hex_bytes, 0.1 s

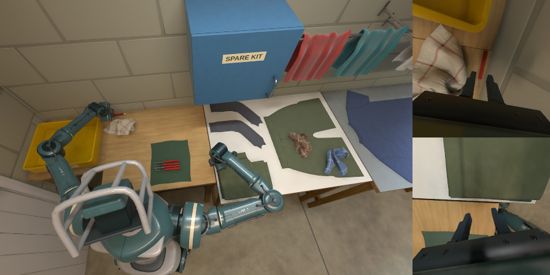R 78 976 364, 0 100 1, 41 1 -91, 45. L -598 1002 731, -7 87 48, -13 -49 86, 24. Base. Camera 1080, 2 87 49, 100 -2 0

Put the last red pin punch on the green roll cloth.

80080080080080080096D7EC80587D80C80D7EFC79800800800
